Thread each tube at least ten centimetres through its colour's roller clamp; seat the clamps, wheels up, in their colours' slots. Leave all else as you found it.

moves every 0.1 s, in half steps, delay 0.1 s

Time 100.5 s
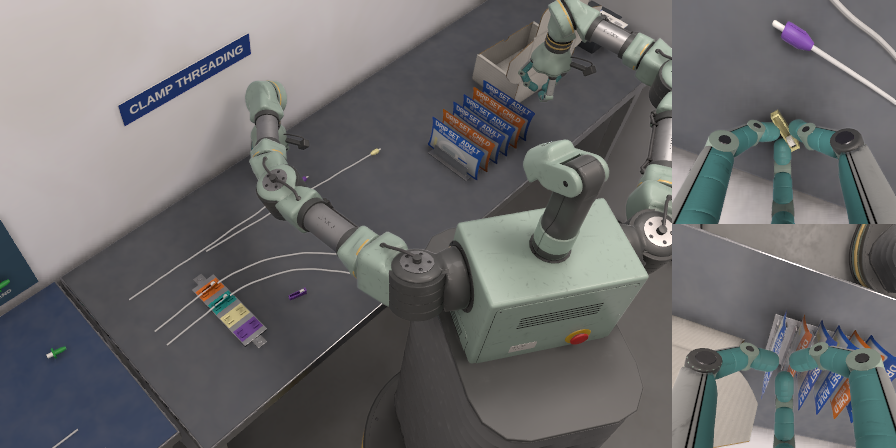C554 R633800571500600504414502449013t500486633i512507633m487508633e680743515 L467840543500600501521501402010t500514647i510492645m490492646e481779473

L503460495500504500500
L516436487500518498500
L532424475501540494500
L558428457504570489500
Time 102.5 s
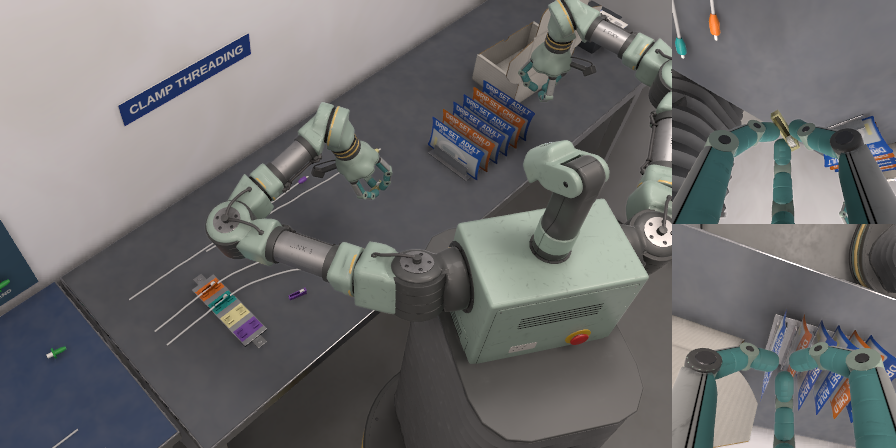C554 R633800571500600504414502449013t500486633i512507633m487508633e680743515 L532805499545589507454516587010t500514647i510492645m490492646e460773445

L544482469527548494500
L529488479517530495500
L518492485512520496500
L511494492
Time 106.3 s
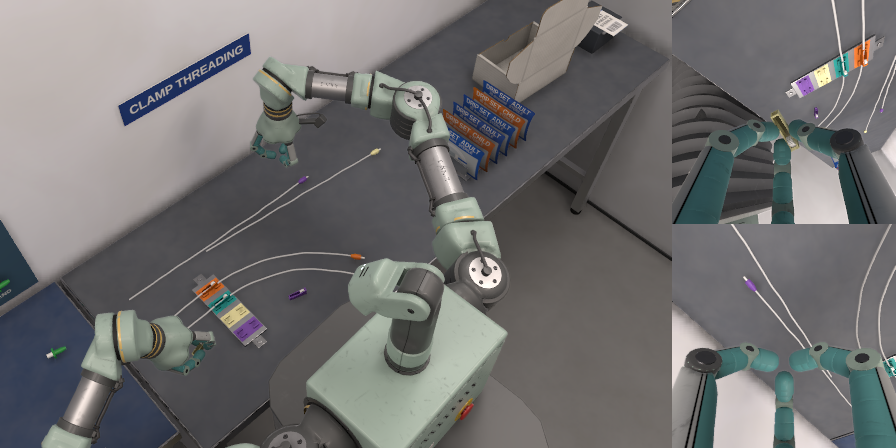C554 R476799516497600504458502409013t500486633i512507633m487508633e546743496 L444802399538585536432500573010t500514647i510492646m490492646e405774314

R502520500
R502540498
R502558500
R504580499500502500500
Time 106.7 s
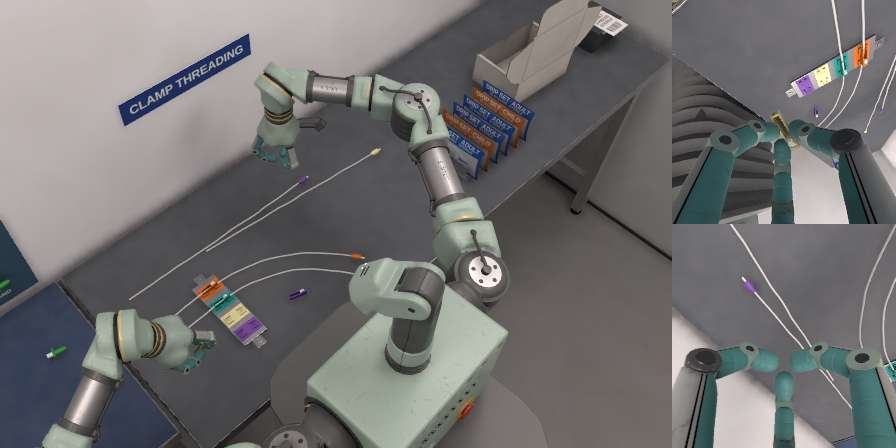C554 R476804516497600503458502409013t500486633i512507633m487508633e546745497 L444802399538585536432500573010t500514647i510492646m490492646e405774314

R504596499
R504604499
R504602499500502502500
R504588499
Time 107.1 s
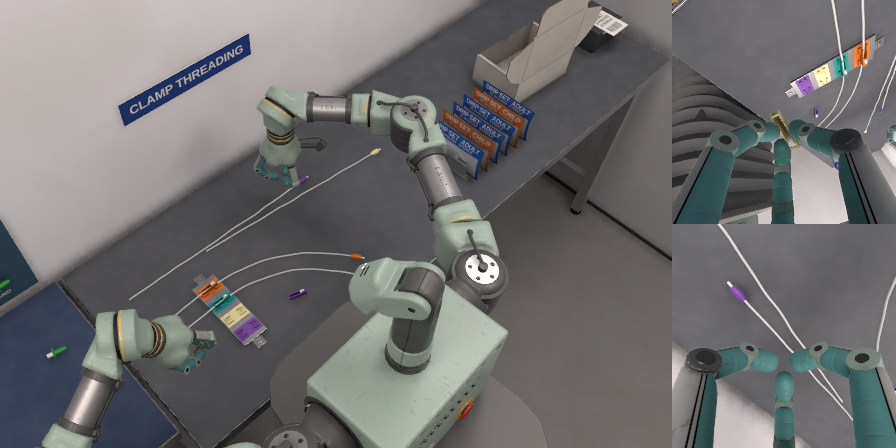C554 R476821516497600503457502410013t500486633i512507633m487508633e547754498 L444802399538585536432500573010t500514647i510492646m490492646e405774314

R504572499
R502548498
R502530498502502500500
R502514498
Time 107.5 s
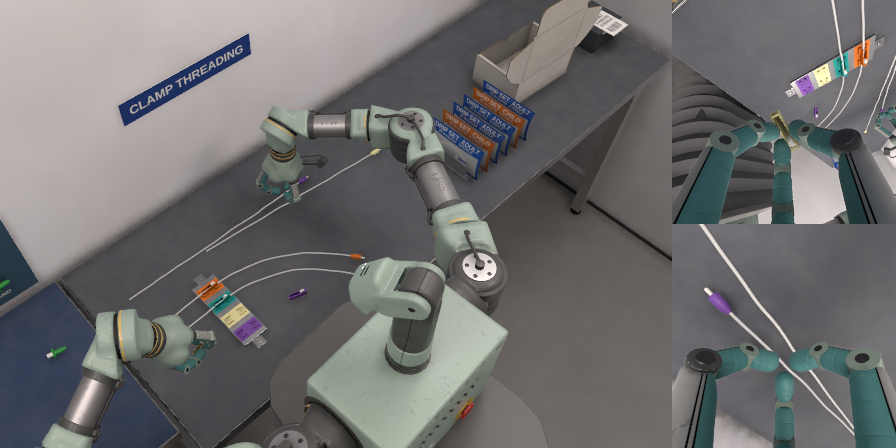C554 R477834516497600504456502410013t500486633i513507633m487508633e547764498 L444802399538585536432500573010t500514647i510492646m490492646e405774314

hold
hold
hold
R500508500498498498500
R500522498495498497500
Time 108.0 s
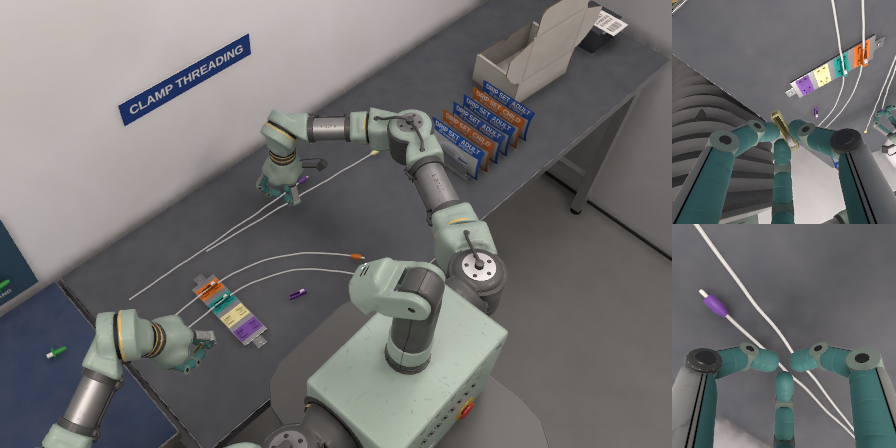C554 R477835516497600504455503411013t500486633i513507633m487508633e546764498 L444802399538585536432500573010t500514647i510492646m490492646e405774314

R500536498493498495500
R498542498493498497500
R500538498
R502530498498498498500
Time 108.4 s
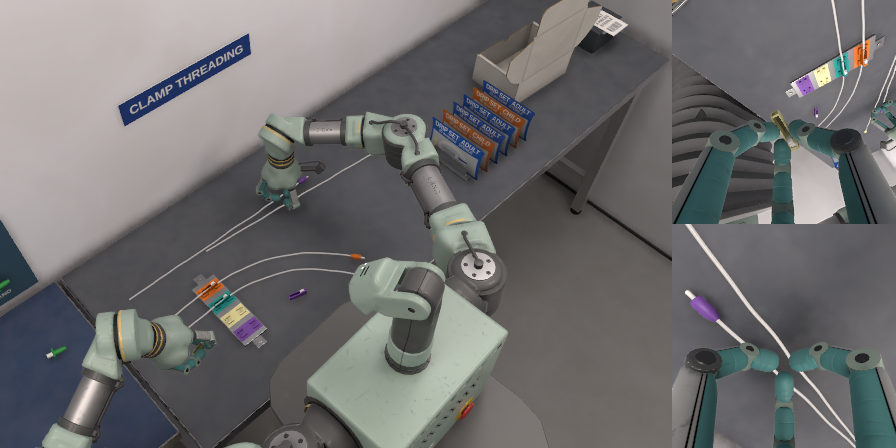C554 R476840516499600501456501410013t500486633i513507633m487508633e544767497 L444802399538585536432500573010t500514647i510492646m490492646e405774314

hold
R502506500
hold
hold
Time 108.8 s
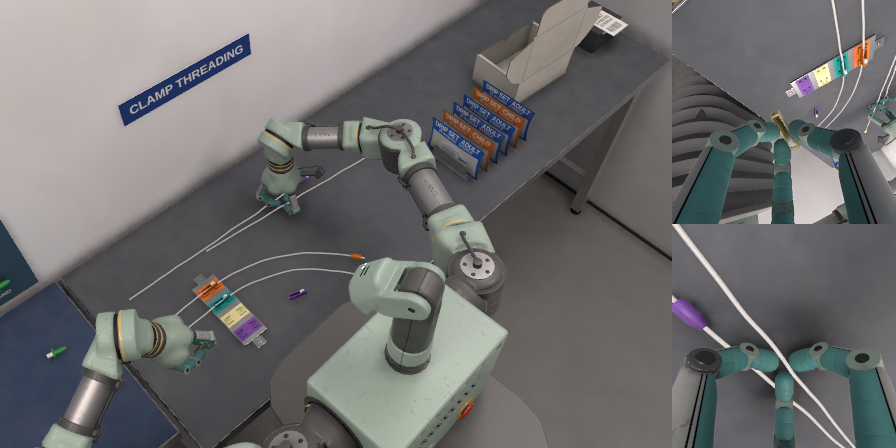C554 R476844516500600500457500410013t500486633i512507633m488508632e542769496 L444802399538585536432500573010t500514647i510492646m490492646e405774314

hold
Rt500504500i496498500m504497500
hold
Rt500501500i499500500m500499500
Rt500502499i497498498m503498498
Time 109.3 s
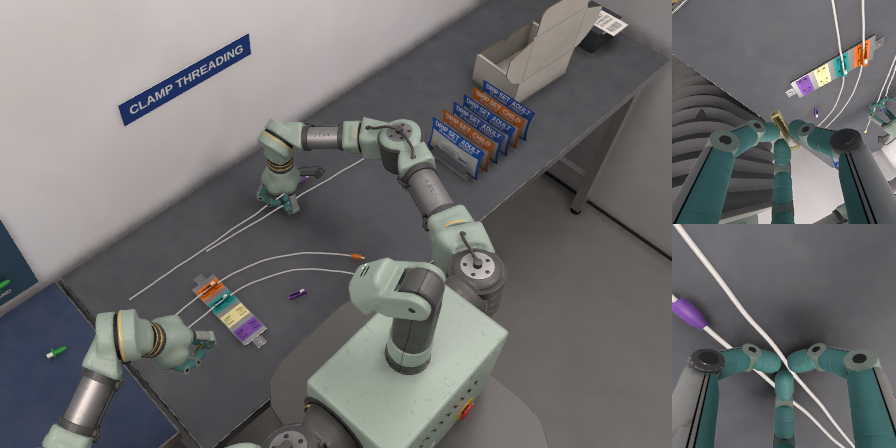C554 R476844516500600500457500410007t500489632i510506632m490506632e542770496 L444802399538585536432500573010t500514647i510492646m490492646e405774314

Rt500504498i495497497m505497497
Ri495497497
hold
Rt500503499
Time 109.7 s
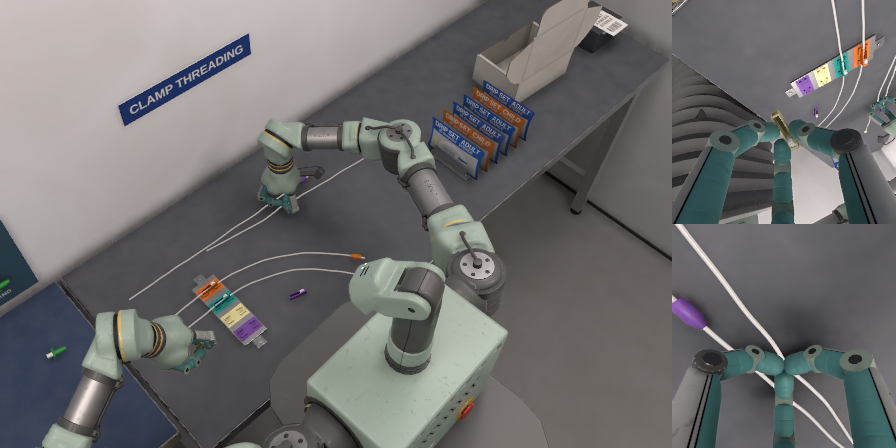C554 R476844516500600500457500410002t500491631i508504631m492505631e542770496 L444802399538585536432500573010t500514647i510492646m490492646e405774314

Ri496498498
hold
R502498498
hold
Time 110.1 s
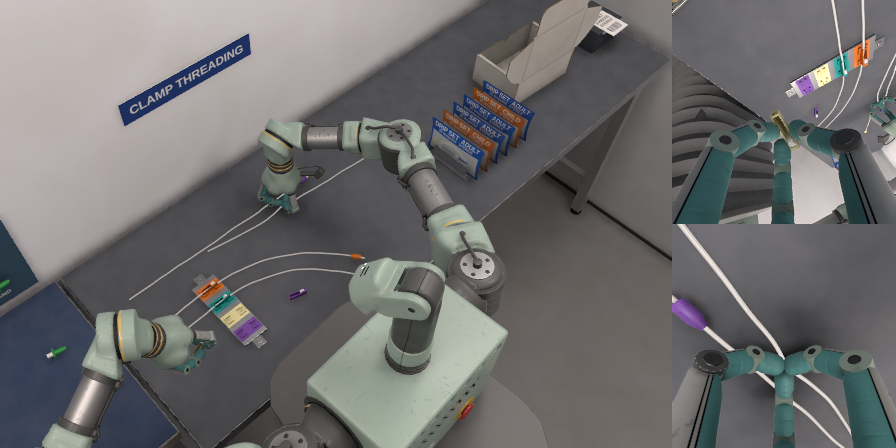C554 R476844516500600500457500410001t500491632i507504632m492505631e542770496 L444802399538585536432500573010t500514647i510492646m490492646e405774314

Rt500502499i497498498m503498498
R502494498i498499499m502498499
R502482498m502499499
R502466498498500502500
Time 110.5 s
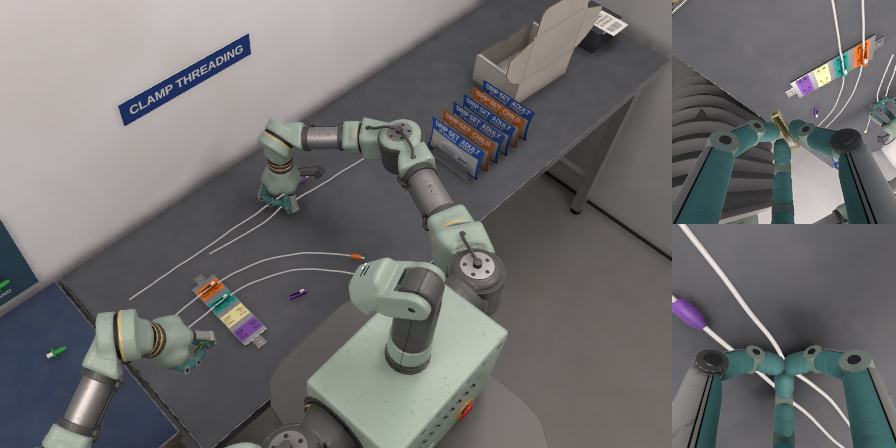C554 R476844516500600500457500410002t500491632i507504632m492505632e542770496 L444802399538585536432500573010t500514647i510492646m490492646e405774314

R501448496497500505500t500501500m502499499
R502434490493500507500i499499499m501499499
R502420486490500512500
R501410482486500514500i499500500m501500500
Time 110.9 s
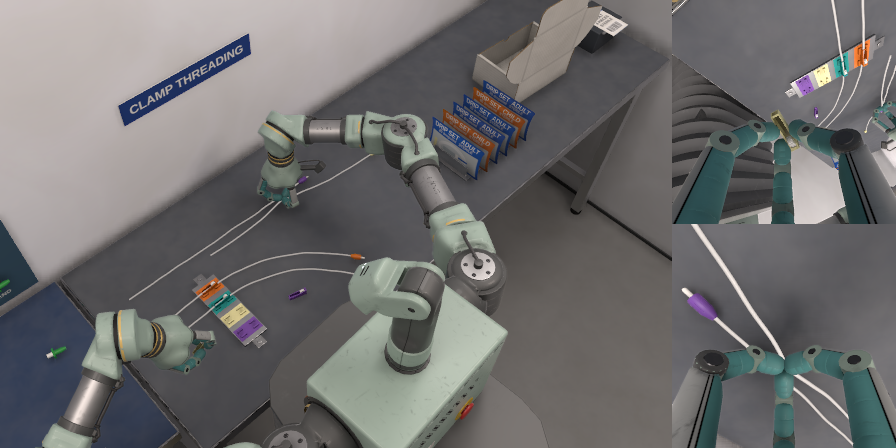C554 R476835515497600497457496410002t500491632i508504632m492505632e546764498 L444802399538585536432500573010t500514647i510492646m490492646e405774314

R501400480484498517500
R500396476482498517500
R501396467482498517500
R499406456482498517500i499499500
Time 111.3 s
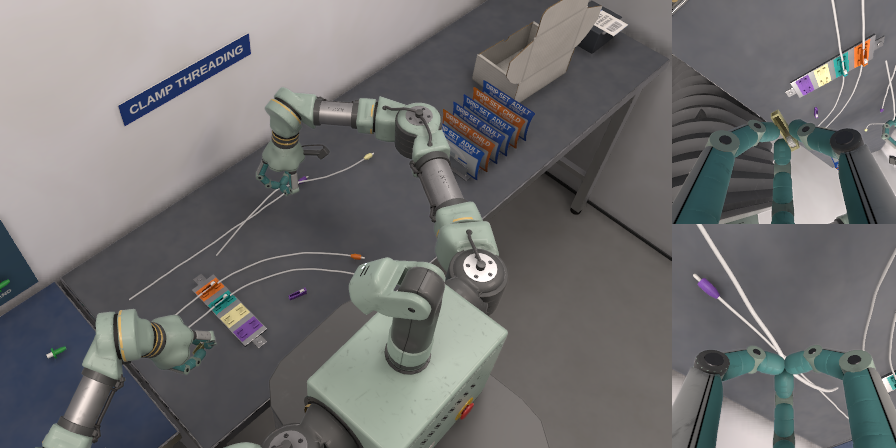C554 R476819511488599488459484410002t500492632i508505633m492505633e552758499 L444802399538585536432500573010t500514647i510492646m490492646e405774314

R496422438484496517500
R494440422486496516500
R492462410490496514500
R491478404492498511500
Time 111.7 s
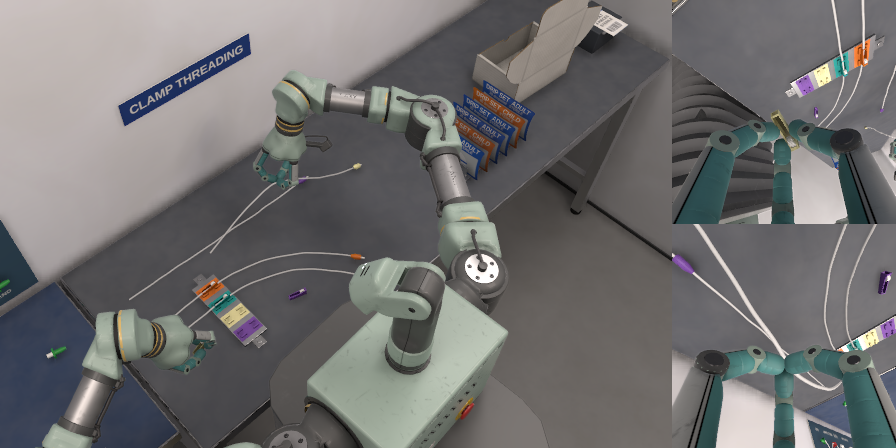C554 R474806500478595479463472411002t500492632i508505633m492505633e557756500 L444802399538585536432500573010t500514647i510492646m490492646e405774314

R489492403491498509500
R489496403493496507500
R489498403493496507500
R491498402493496507500
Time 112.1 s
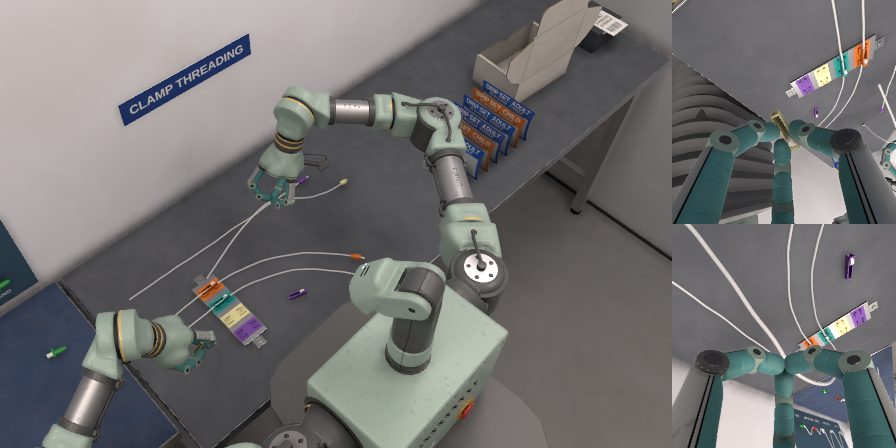C554 R472804486474593475465467412002t500492632i508505633m492505633e558758500 L444802399538585536432500573010t500514647i510492646m490492646e405774314

R491498402493496509500
R491498404493496509500
R492498408493496507500
R491498418495498507500
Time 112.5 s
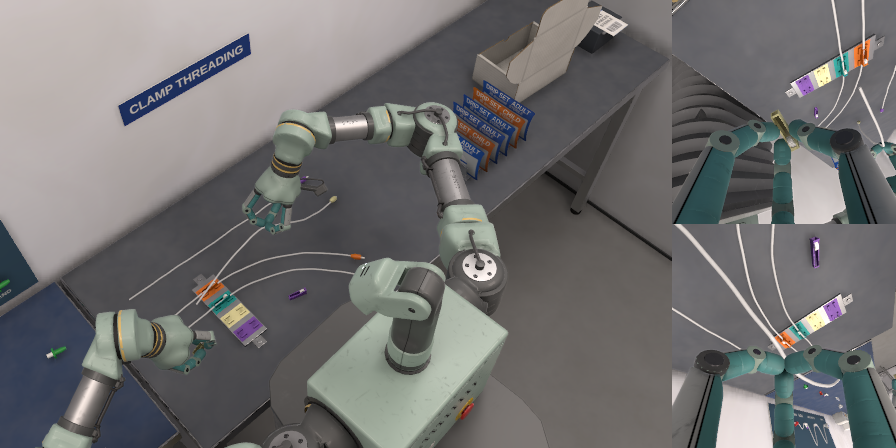C554 R470804469470591472469463412002t500492632i508505633m492505633e556761500 L444802399538585536432500573010t500514647i510492646m490492646e405774314

R493498432495498505500
R496496446497498505500
R498498462
R500498474498498502500
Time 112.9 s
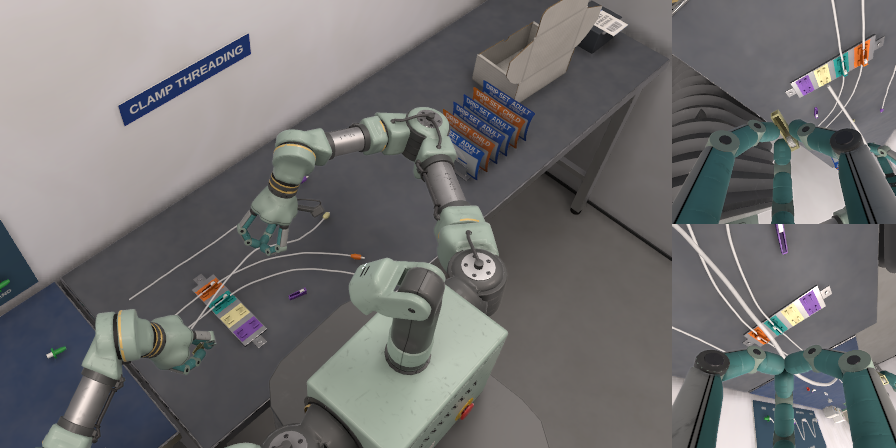C554 R468804456467589469472459413002t500492632i508505633m492505633e552764499 L444802399538585536432500573010t500514647i510492646m490492646e405774314

R500498486498500502500
hold
hold
hold
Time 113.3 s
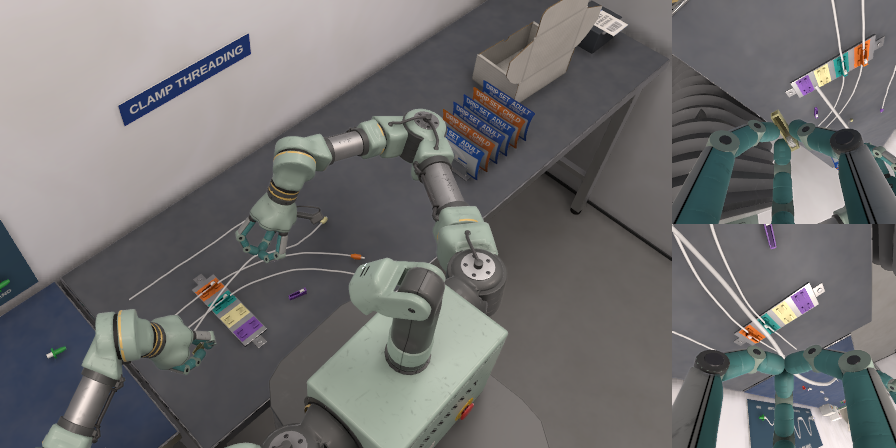C554 R468804453466589468472458413002t500492632i508505633m492505633e551764499 L444802399538585536432500573010t500514647i510492646m490492646e405774314

hold
hold
R504498501
hold
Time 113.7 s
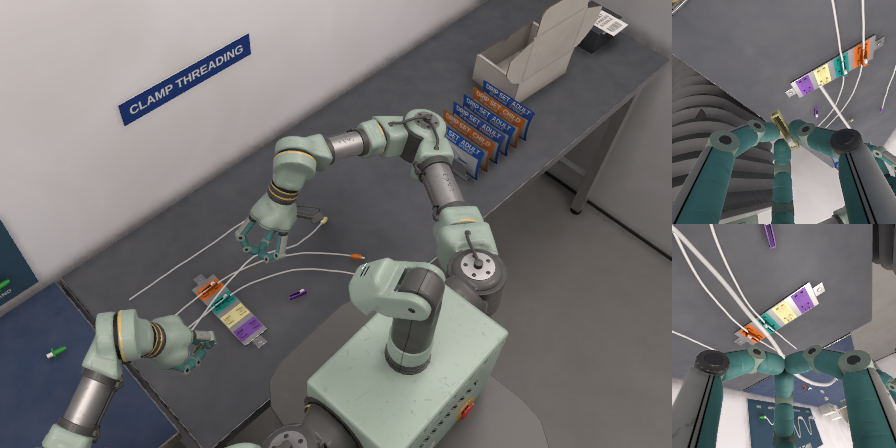C554 R468804453466588468472458413002t500492632i508505633m492505633e551764499 L444802399538585536432500573010t500514647i510492646m490492646e405774314

hold
hold
hold
hold
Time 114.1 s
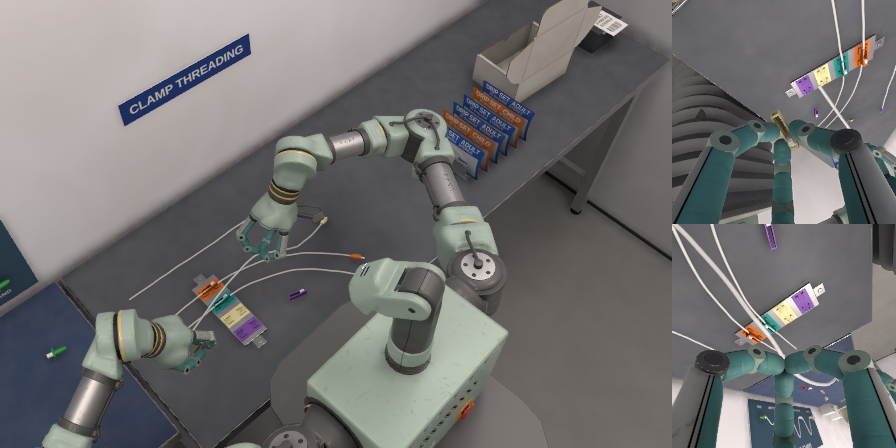C554 R468804453466588468472458414002t500492632i508505633m492505633e552764499 L444802399538585536432500573010t500514647i510492646m490492646e405774314

L494506499500496502500
L483514497499492504500
L469530495499486506500
L455540495497482509500
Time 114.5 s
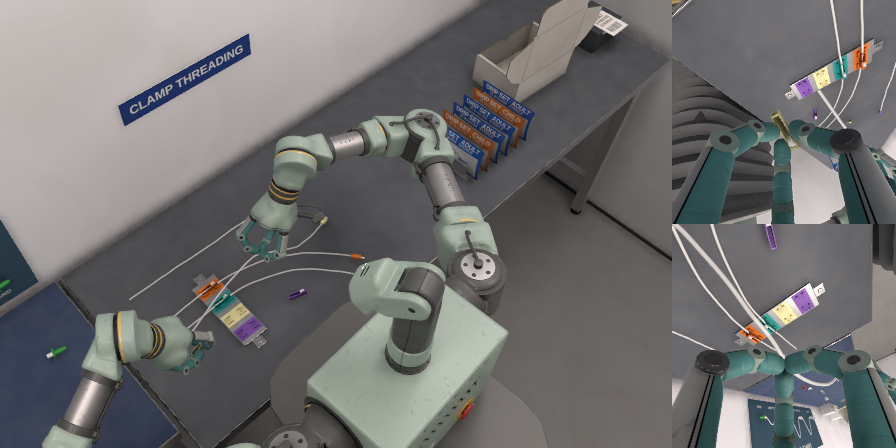C554 R468804453466588468472458414002t500492632i508505633m492505633e552764499 L443803399537586536430499572010t500514647i510492646m490492646e405775313

L444552495498478510500
L443554495498476512500
L456544503500478512500
L474528514502482510500
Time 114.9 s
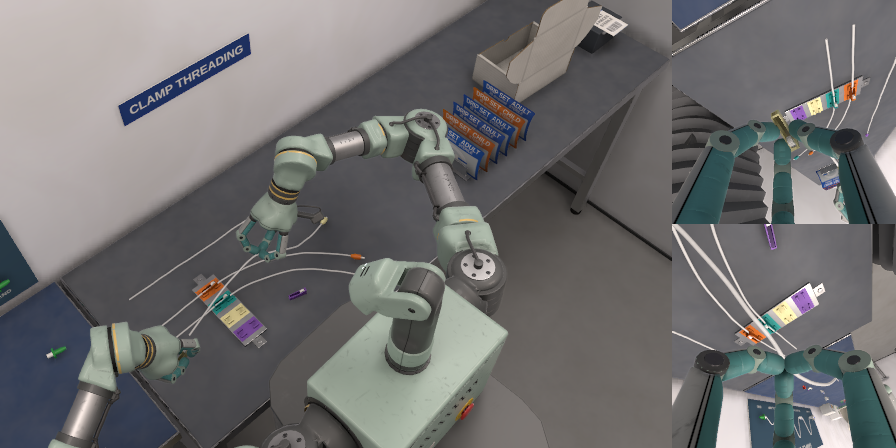C554 R468804453466588468472458414002t500492632i508505633m492505633e552764499 L434812399527588539422496563010t500514647i510492646m490492646e406777308

L495508523501490506500
L510496523
L513490516
hold
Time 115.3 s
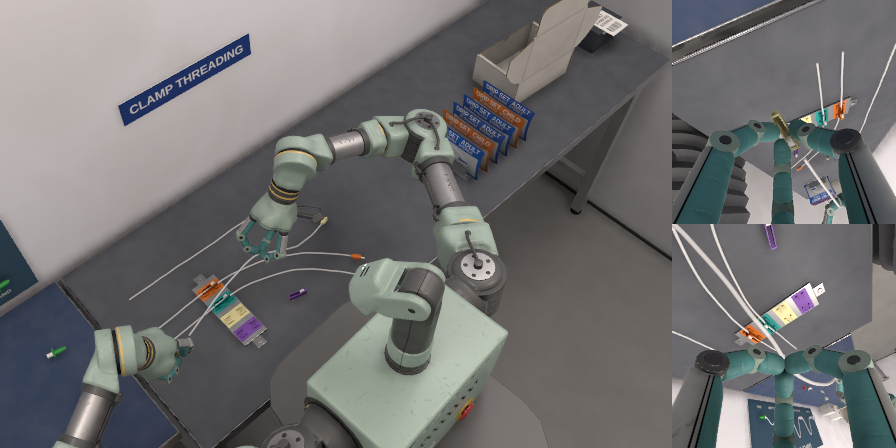C554 R468804453466589468472458413002t500492632i508505633m492505633e552764499 L431815402521589541418493557010t500514647i510492646m490492646e406778310

hold
hold
L507496505
L512492510
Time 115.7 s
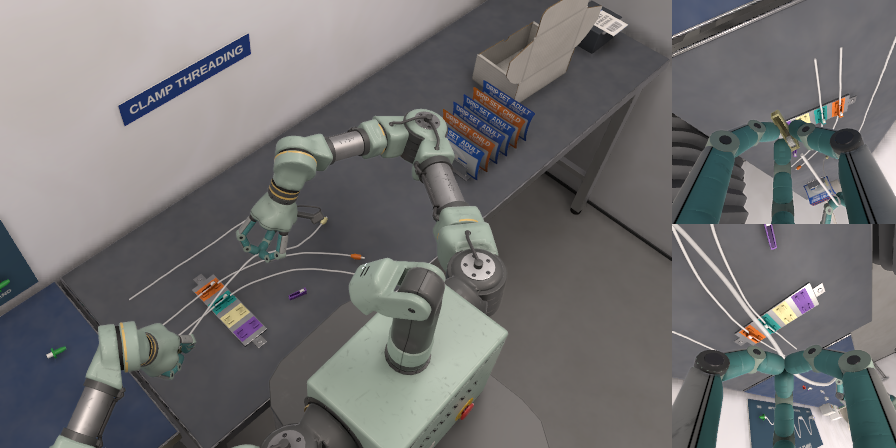C554 R468804453466589468472458413002t500492632i508505633m492505633e552764499 L431815403520589541418493557010t500514647i510492646m490492646e406778311

L514488514498500500500
L514484514
L514482514
L514480514
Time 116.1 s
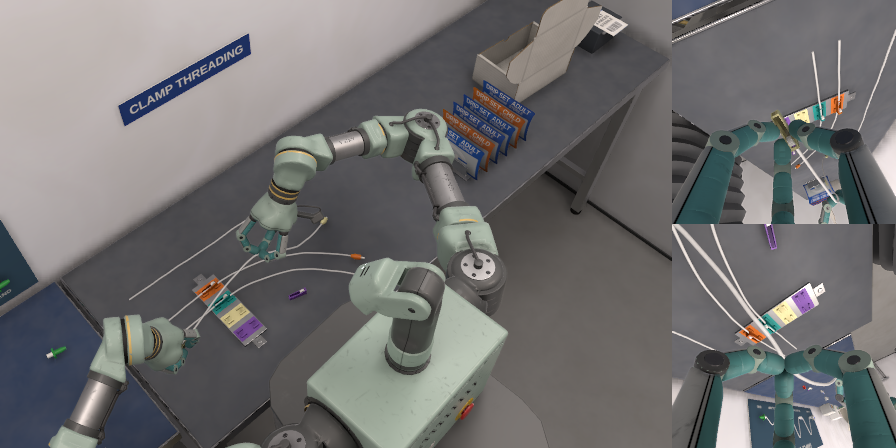C554 R468804453466588468472458414002t500492632i508505633m492505633e552764499 L433813405520589540418493557010t500514647i510492646m490492646e405778315

L515478516
L517478520
L520478523498500502500
L522478527496500503500
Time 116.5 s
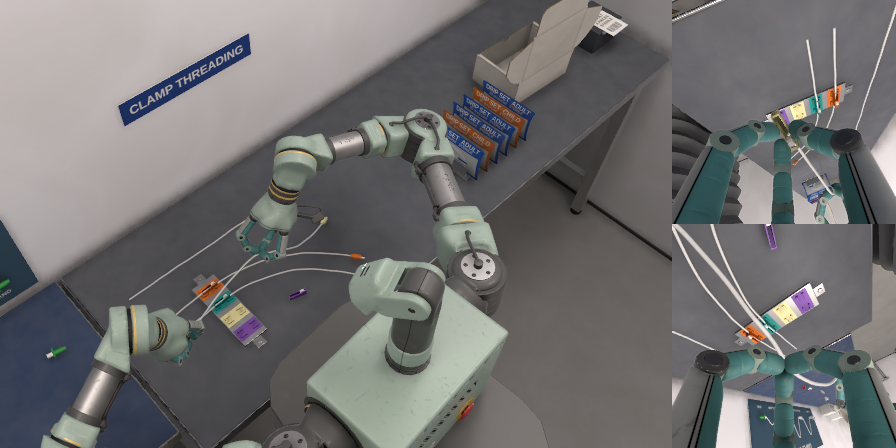C554 R468804453466589468472458413002t500492632i508505633m492505633e552764499 L436809409520589540418493557010t500514647i510492646m490492646e404777321

L525478530
L525478530i498504498m500503499
L524480527
L520482523
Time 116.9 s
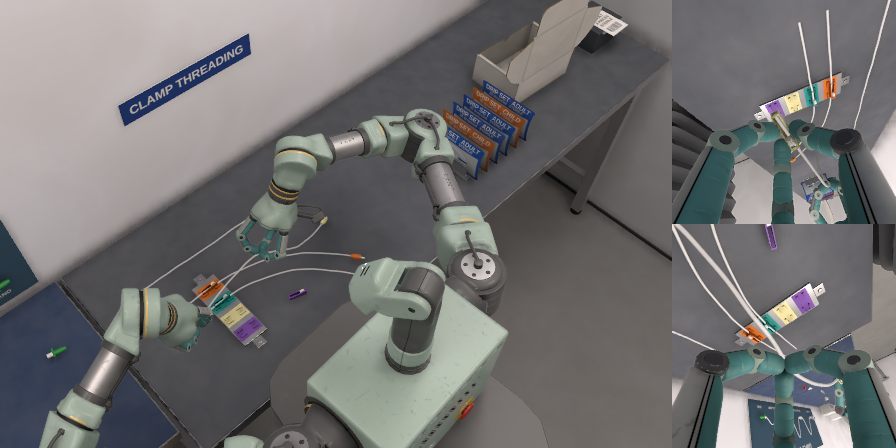C554 R468804453466588468472458414002t500492632i508505633m492505633e552764499 L440806413519590539418493557010t500514647i509492646m490492646e403775328

L514488514502500500500i499503499m502503499
L507492507
hold
hold
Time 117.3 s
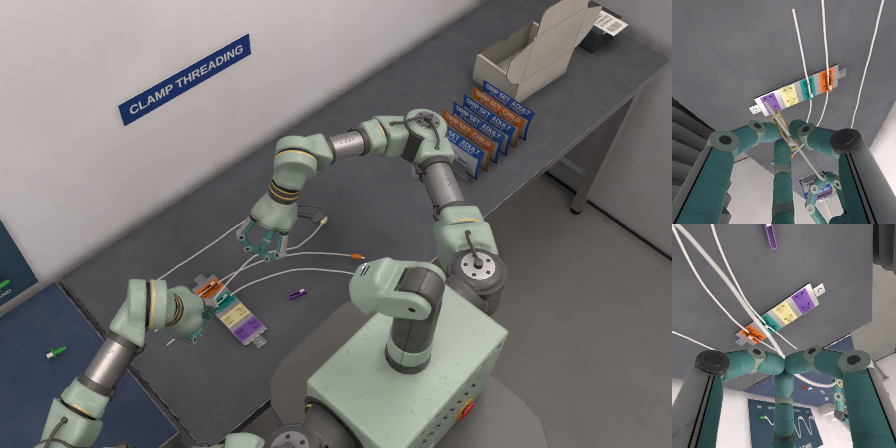C554 R468804453466588468472458414002t500492632i508505633m492505633e552764499 L442805416519590539418493557010t500514647i509492645m490492646e403774332

hold
hold
hold
L500500500
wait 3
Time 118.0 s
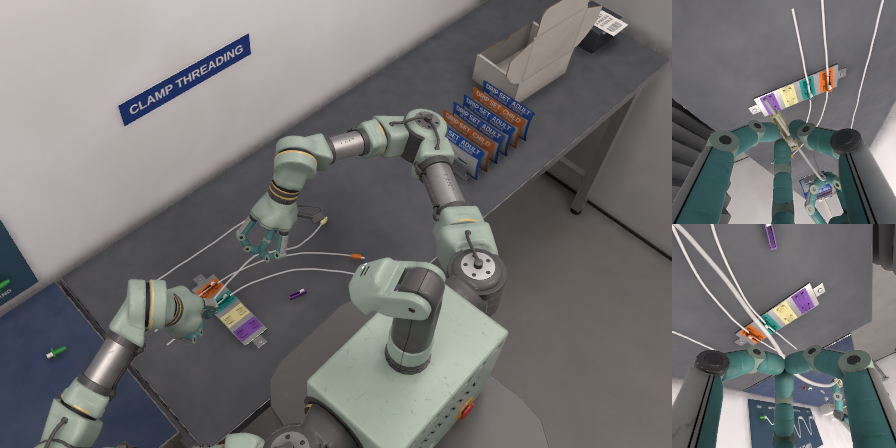C554 R468804453466588468472458414002t500492632i508505633m492505633e552764499 L441805416520590539418493557010t500514647i509492645m490492646e403774332

R502502500 L504500501
R502506498502500500500 L507504507
R502516498502500498500 L514512514500498500500
R500524498504500497500 L520520521502498498500
R500534498503500495500 L525528529
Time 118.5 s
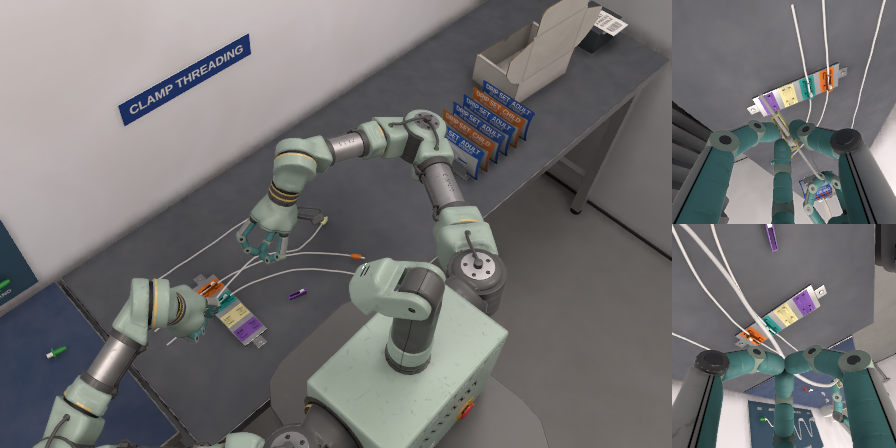C554 R468806453467589468472459413002t500492632i508505633m492505633e551765499 L443807418520590539418493556010t500514647i509492645m490492646e404775334

R500542498505500495500 L528534534
R502548498505500495500 L531542540
R500552498505500495500 L533546543498504500500
R501556496505500495500 L533550545496506503500
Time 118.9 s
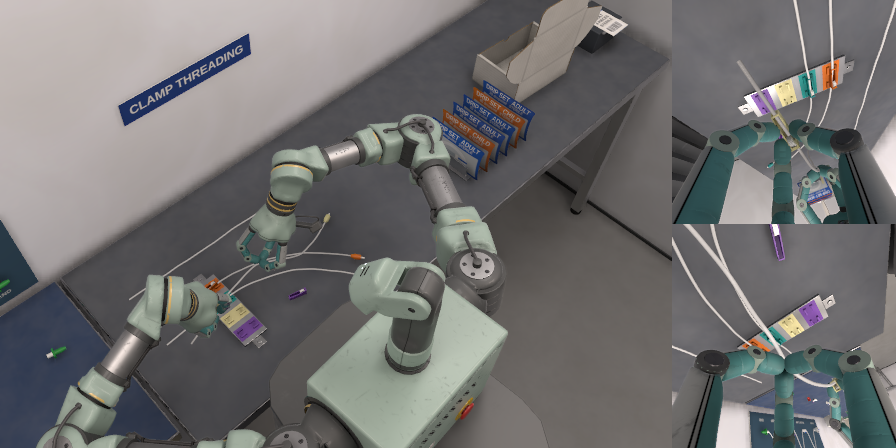C554 R468814453470591471471462412002t500492632i508505633m492505633e550768498 L447813424520589540417494556010t500514647i509492645m490492646e405780340

R499558496505500495500 L533550543492508503500
R499560496507500495500e481518493 L531548542487510508500
R500560498507500493500 L527544540481510511500
R500558498507500493500 L522540537478512514500
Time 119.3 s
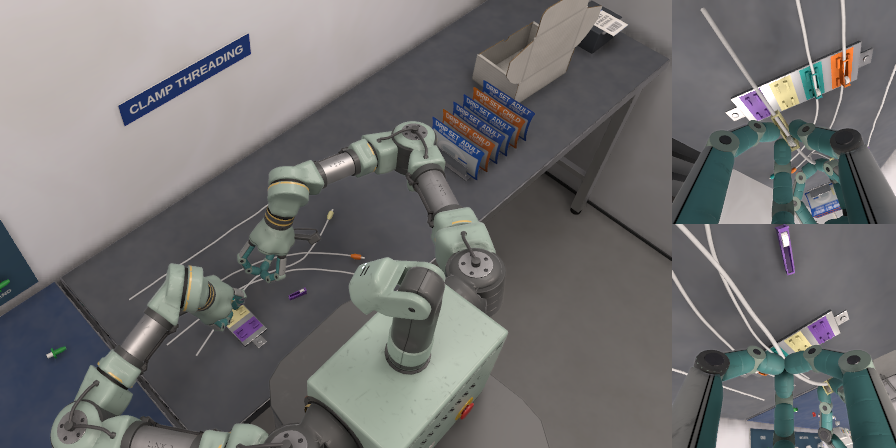C554 R468825453473593474470466411002t500492632i508505633m492505633e548772498 L453822432520592534421495561010t500514647i509492645m490492646e408784350

R501556496505500493500 L515540532476512514500
R499552496505500495500 L510538525478512514500
R499548496505500495500 L502536516480512513500
R500540498506500497500 L500532510483512511500
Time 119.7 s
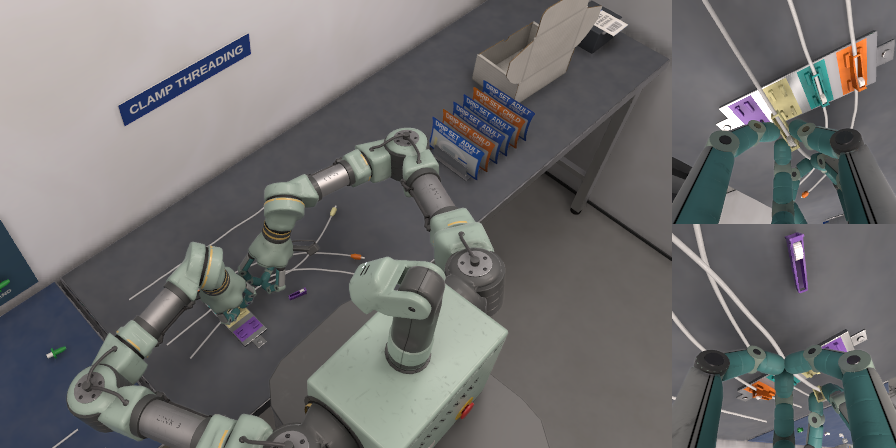C554 R468835453477594477469470410002t500492632i508505633m492505633e545775496 L455830437514597519426498567010t500514647i509492645m490492646e411781364

R499532496504500497500 L497526507485510510500
R502524498504500497500 L497518505489508508500
R502516498 L498510502493506505500
L500504500
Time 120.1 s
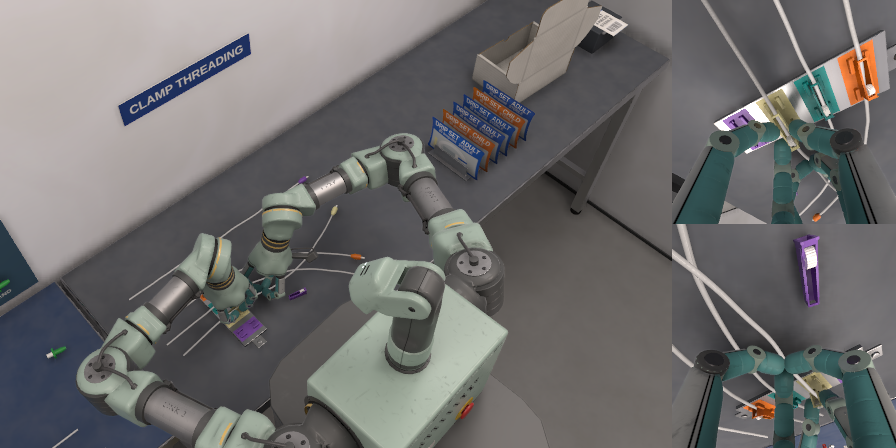C554 R467841453478595479468473409002t500492632i508505633m492505633e543779495 L454835438509599510430499571010t500514647i509492645m490492646e414779371

hold
L502498498498500500500
hold
hold
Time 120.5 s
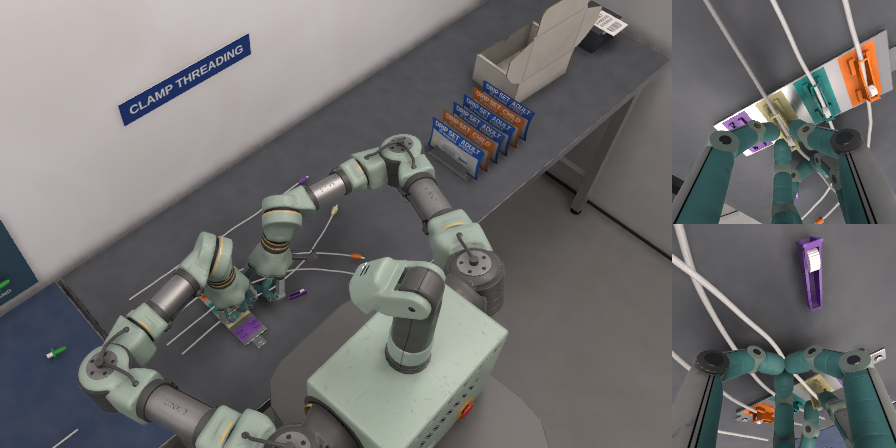C554 R467842453479595479468473409002t500492632i508505633m492505633e543779495 L454835438509599508431500572010t500514647i509492645m490492646e415779372

hold
L500498498
R499496496
hold
L500498498
R500498498
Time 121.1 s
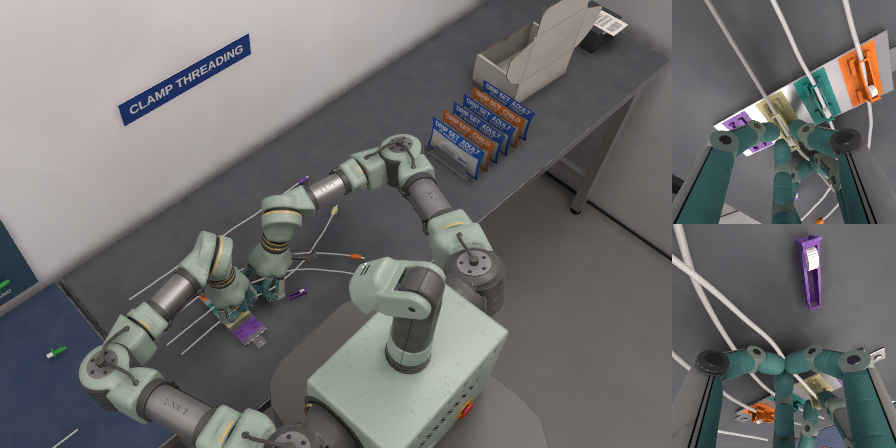C554 R467842452479595479468473409002t500492632i508505633m492505633e543779495 L454835438509599508431501572010t500514647i509492645m490492646e415778372

hold
hold
Rt500499500i500500499m500500499 L501502496
Rt500497500i502501499m498501500 L501506496502500502500
Rt500495500i504502500m496502500 L501508496
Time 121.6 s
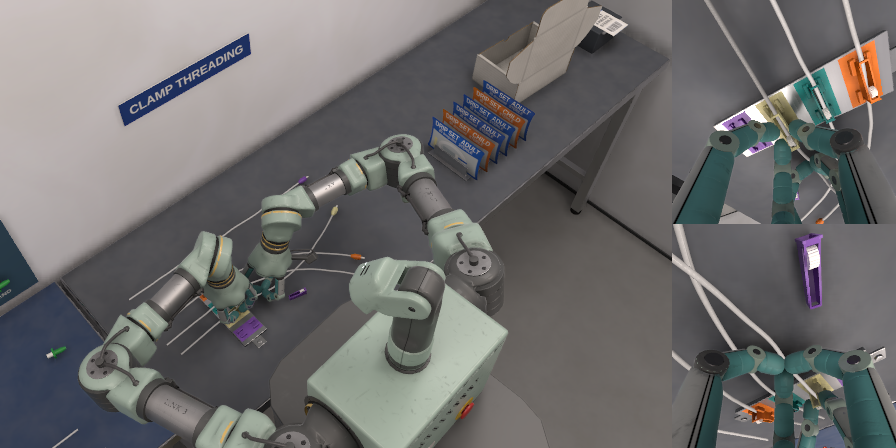C554 R467842452478595479468473409003t500491632i508505632m491505632e543779495 L454836438509599508431500572010t500514647i509492645m490492646e415779372

Rt500495500i504502500 L499508496500500502500
Rm497502500 L497506494498500502500
Ri502501500 L497502494495500505500
L499500496491500509500
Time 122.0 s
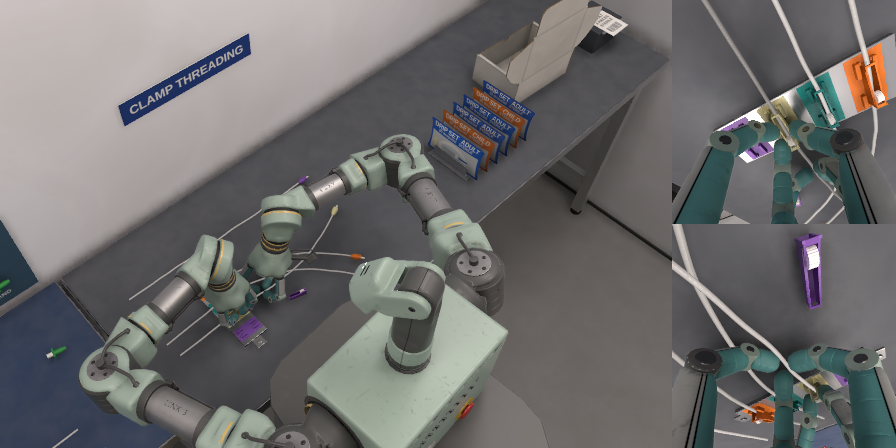C554 R467842452479595479468473409012t500486632i512507632m488507632e543779495 L454838438508599508431500572010t500514647i509492645m490492646e415780372

L502500500488500514500
L502500500490500512500
hold
hold
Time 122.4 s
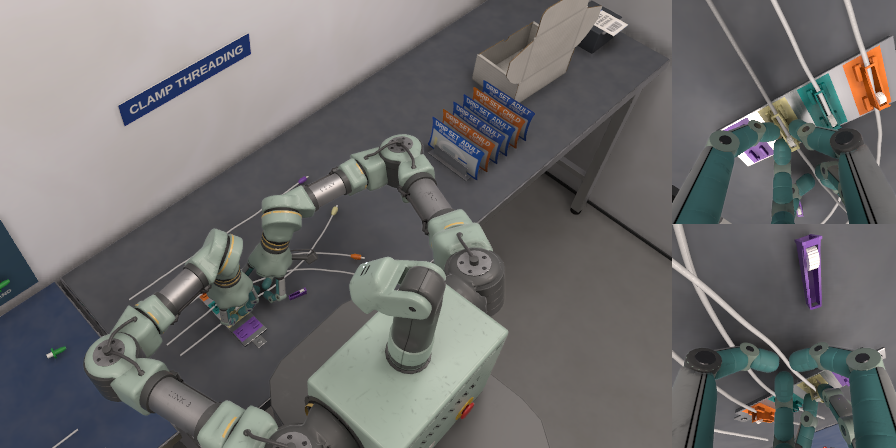C554 R467842452478595479468473409013t500486632i513507633m487507632e543779495 L454838438501600502431499572010t500514647i509492645m490492646e417777376

hold
Lt500497499i499501500m500501500
Lt500501500i501500500m501500500
Lt500502500i501499500m499499500
Lt500503500i503499500m497498500
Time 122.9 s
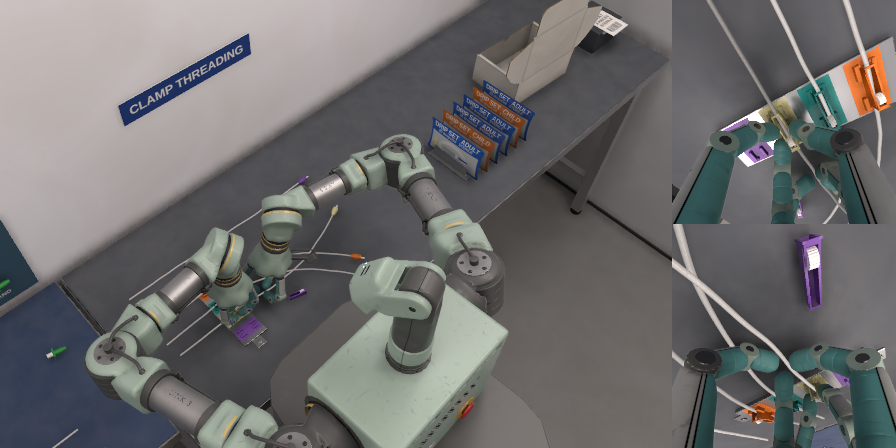C554 R467842452478595479468473409013t500486632i513507633m487507632e543779495 L454838438501600502431500572011t500515647i509492646m490492646e417776377

Lt500503500i504498500m496498500
Lt500503499i505498500m495498500
Lt500502500i505498501m495498501
Li505498501m496498501
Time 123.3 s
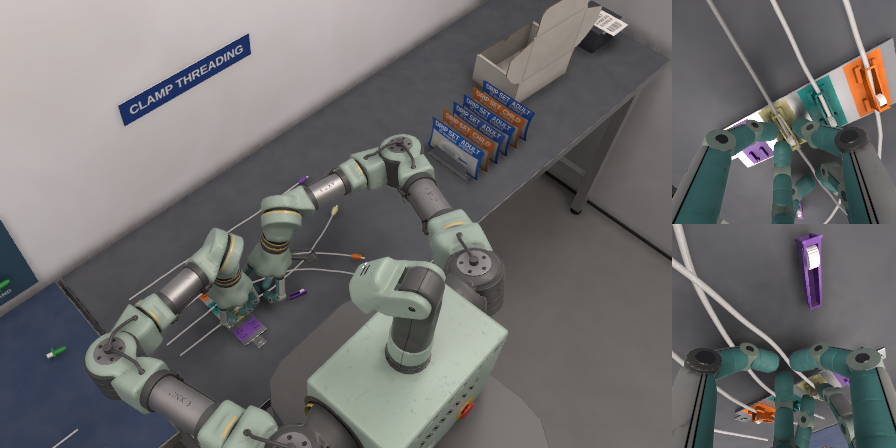C554 R467842452479595479468473409013t500486632i513507633m487507632e543779495 L453838438501600501431500572018t500519647i512491645m487491645e417776377

Lt500501500i504498501m497498501
hold
Li503498501m498498501
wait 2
R509488509
